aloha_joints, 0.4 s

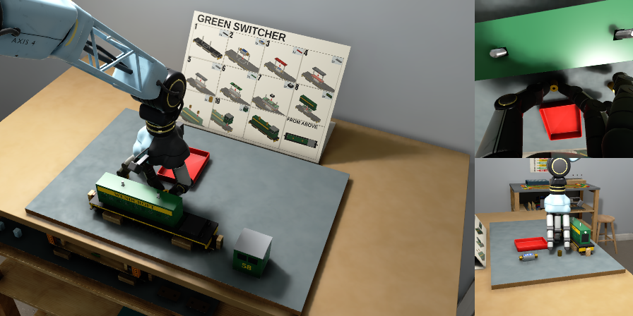R joints 59 44 19 94 -19 44 -87, 563 -513 44, 1 -1 -100, 56 83 0, 14, tips 0 -19 176, 30 110 169, 0 17 178, -30 110 168. Torso joints 506. Camera -246 -617 857, 75 -5 -66, -2 -100 5
[1.031, 0.764, 0.335, 1.648, -0.330, 0.773, -1.519, 0.09, 0.000, -0.019, 0.176, 0.030, 0.110, 0.169, 0.000, 0.017, 0.178, -0.030, 0.110, 0.168, 0.506]

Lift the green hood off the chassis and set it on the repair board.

[1.041, 0.726, 0.349, 1.641, -0.314, 0.818, -1.531, 0.18, 0.000, -0.028, 0.176, 0.030, 0.116, 0.164, 0.000, 0.026, 0.178, -0.030, 0.117, 0.164, 0.506]
